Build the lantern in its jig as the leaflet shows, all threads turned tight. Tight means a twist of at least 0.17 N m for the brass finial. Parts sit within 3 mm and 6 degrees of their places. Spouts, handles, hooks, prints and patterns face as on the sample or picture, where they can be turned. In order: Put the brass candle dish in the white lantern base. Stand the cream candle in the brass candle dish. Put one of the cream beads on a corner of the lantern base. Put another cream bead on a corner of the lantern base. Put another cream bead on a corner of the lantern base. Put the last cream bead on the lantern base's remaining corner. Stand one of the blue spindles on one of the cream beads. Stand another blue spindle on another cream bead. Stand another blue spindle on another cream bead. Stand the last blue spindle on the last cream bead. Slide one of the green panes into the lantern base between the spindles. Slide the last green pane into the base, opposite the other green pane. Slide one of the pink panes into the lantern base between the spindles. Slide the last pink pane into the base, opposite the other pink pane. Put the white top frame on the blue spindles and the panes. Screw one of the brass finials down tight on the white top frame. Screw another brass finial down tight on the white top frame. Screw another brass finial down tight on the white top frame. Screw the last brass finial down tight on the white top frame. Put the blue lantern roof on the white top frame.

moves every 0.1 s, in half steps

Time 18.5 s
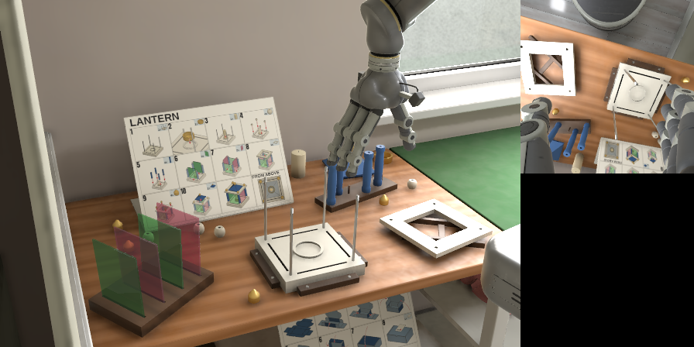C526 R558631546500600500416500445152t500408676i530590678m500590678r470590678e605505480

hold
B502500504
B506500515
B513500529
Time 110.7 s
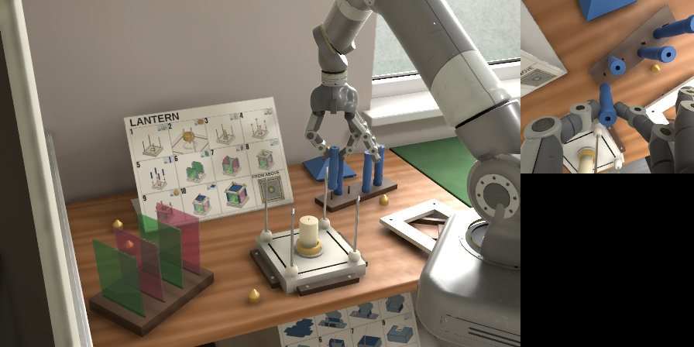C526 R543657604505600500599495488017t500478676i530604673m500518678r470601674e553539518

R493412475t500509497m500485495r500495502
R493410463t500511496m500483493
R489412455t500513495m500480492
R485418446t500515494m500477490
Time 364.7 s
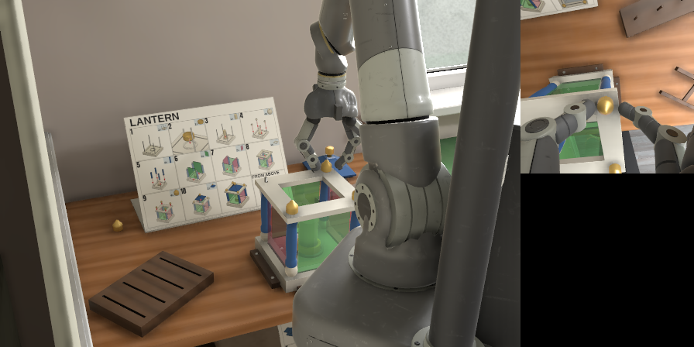C526 R535647569500600500598500518031t500471676i530625657m500526678r470624657e539519489

R498500502500512500500t500505500m500496500
R498502502500520500500t500505500m500494500
R500502502500530500500t500500499m500494500
R500500502500534500500t500499500
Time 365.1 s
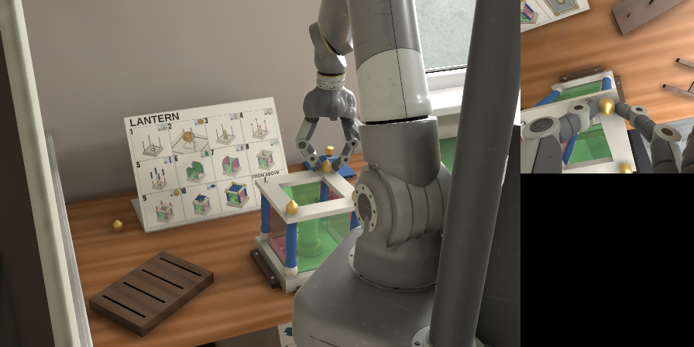C526 R535647569500600500600500503021t500476676i530625657m500520679r470625657e538519490

R500500500500528500500t500503499m500497498r500499501
R500500498500520500500t500507498i500497502m500494497r500497503
R500502498500514500500t500510497i500493506m500490495r500493506
R500500500i500493506m500489496r500491507
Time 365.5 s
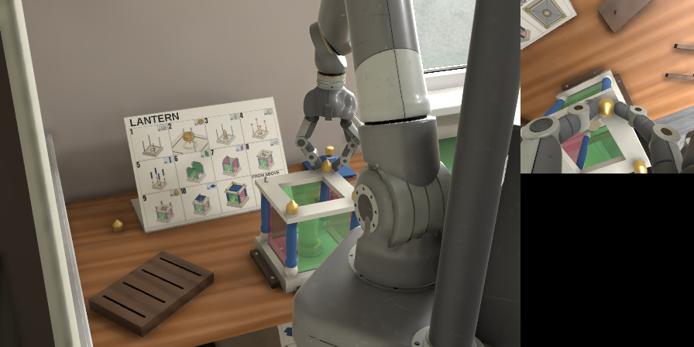C526 R535647569500600500599500486019t500476676i530622659m500519678r470622659e537519490

R500500500500502500500i500492506r500492507
Ri500492506r500492506
Ri500492506r500492506
Ri500492505r500492505
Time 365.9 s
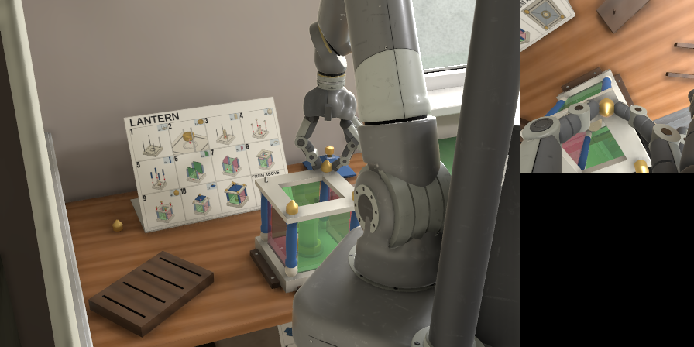C526 R535647569500600500599500485019t500477675i530613667m500519678r470612667e537519490

Rt500510497i500492505m500485495r500494504
R500500500500502500500t500519493i500495503m500473488r500497502
Rt500528487i500494503m500460477r500496502
R500500500500504500500t500528487i500494503m500460477
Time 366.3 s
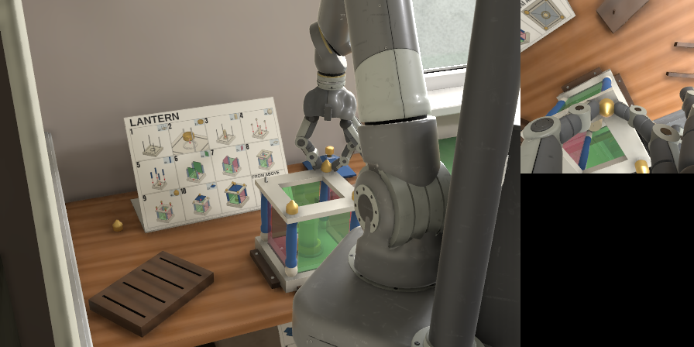C526 R535647569500600500599500484017t500478675i530605671m500518677r470606671e537519490

R500500500500506500500t500528487i500494503m500459477r500497502
R502498500500512500500i500493503r500495502e506500499
R502498500500522500500
R502500498500544500500
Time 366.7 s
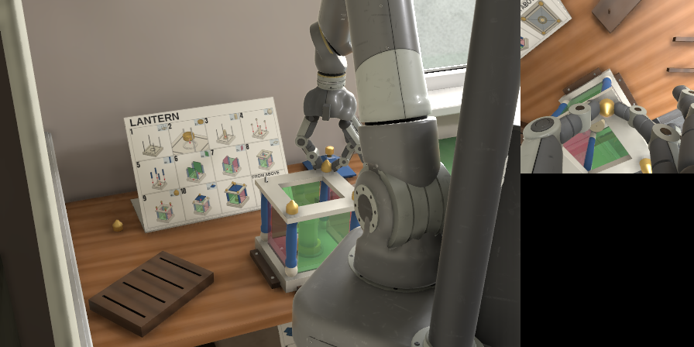C526 R535647569499600500597501475017t500478675i530597675m500518677r470600674e538520490

R500500498500560498500i500498501r500495502
R500500498500550498500
R498500498500530500500
R498500498500516500500
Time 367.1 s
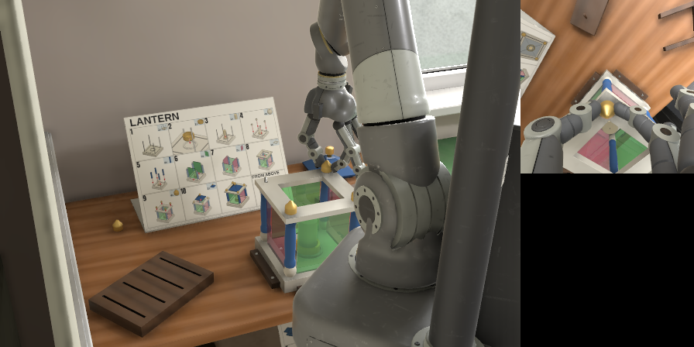C526 R535647569500600500583500445016t500480675i530595676m500518677r470595676e536520489

R498500498500508500500
hold
hold
Rt500523490m500462480
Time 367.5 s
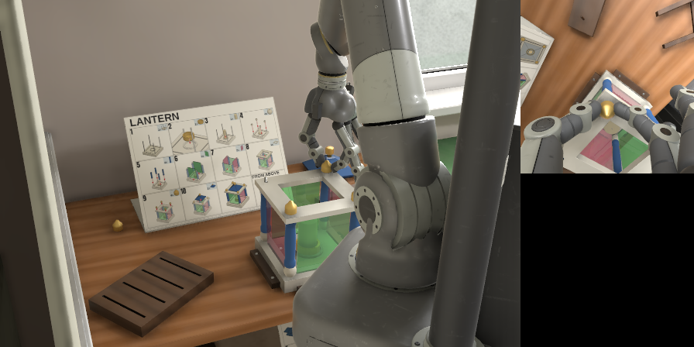C526 R535647569500600500582501442015t500480675i530595676m500518677r470595676e536520489

R496498499t500511496m500482493
Rt500499500m500500501
R497500496t500498500m500501500
R497502496t500497500m500502499
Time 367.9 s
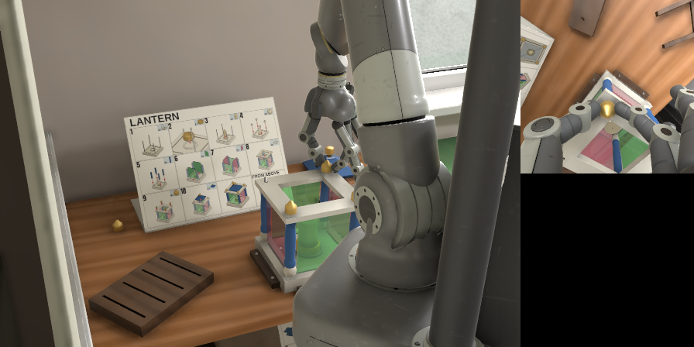C526 R535647569500600500581500442019t500478675i530595676m500521679r470595676e535520489

Rt500496500m500503499
Rt500489500i500511494m500510499r500511494
Rt500483501i500517491m500517500r500517491
Rt500487501i500517490m500514500r500517490
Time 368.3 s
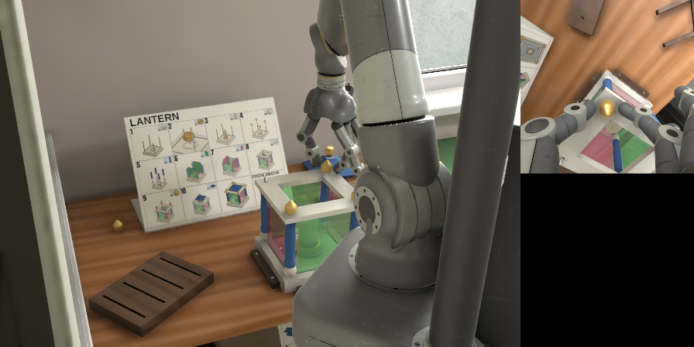C526 R535647569500600500581500442031t500472675i530600674m500526678r470600674e535520489

Ri500515490m500507500r500516490
Ri500513490m500501500r500514490
R500494500t500499500r500511492
R500482500i500507495
